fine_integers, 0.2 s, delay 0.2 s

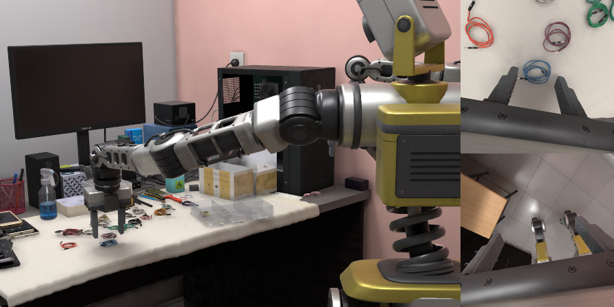R 398 68 240, 0 0 -100, 0 -100 0, 110. L 375 705 38, 12 7 -99, 52 -86 0, 57. Camera -1157 265 544, 98 8 -19, 7 -100 -2
39764,6849,23966,-31413,17,1,11000,37489,70526,3759,-29832,-8280,-2035,5727

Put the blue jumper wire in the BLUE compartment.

39750,6839,23975,-31412,18,0,11000,37754,70793,1298,-29845,-8277,-2061,5727
